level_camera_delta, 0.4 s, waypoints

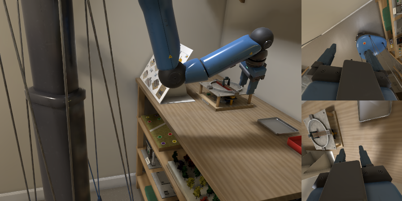R 397 334 961, 9 91 40, 29 37 -89, 44. L -478 393 1318, 0 100 0, 92 0 -40, 94. Base. Camera 1367, 1 39 92, 100 -4 0

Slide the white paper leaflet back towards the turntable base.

R429493569524479492500 L500500500 B500500500
